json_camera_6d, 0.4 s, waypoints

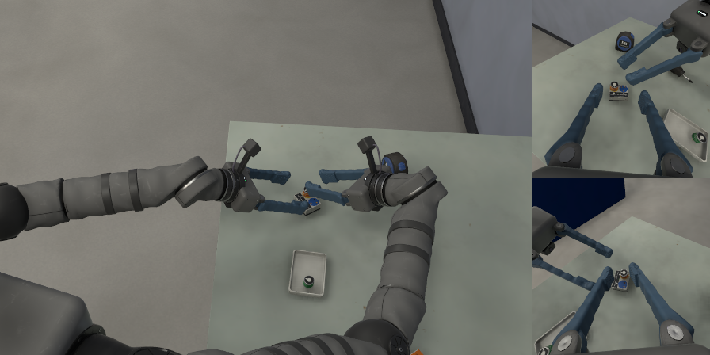R 113 12 1265, -64 -6 76, 66 -56 51, 32. L 52 32 1265, 76 9 64, 40 71 -58, 72. Camera 1047, 4 -65 -76
{"right": {"position": [0.113, 0.012, 1.265], "rotation": [-0.393, -0.829, -0.399, 0.657, -0.556, 0.509], "gripper": 0.032}, "left": {"position": [0.052, 0.032, 1.265], "rotation": [0.508, -0.701, -0.501, 0.403, 0.707, -0.581], "gripper": 0.072}}

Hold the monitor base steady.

{"right": {"position": [0.109, 0.012, 1.273], "rotation": [-0.393, -0.829, -0.398, 0.658, -0.556, 0.508], "gripper": 0.032}, "left": {"position": [0.069, 0.039, 1.288], "rotation": [0.507, -0.702, -0.501, 0.404, 0.707, -0.581], "gripper": 0.072}}
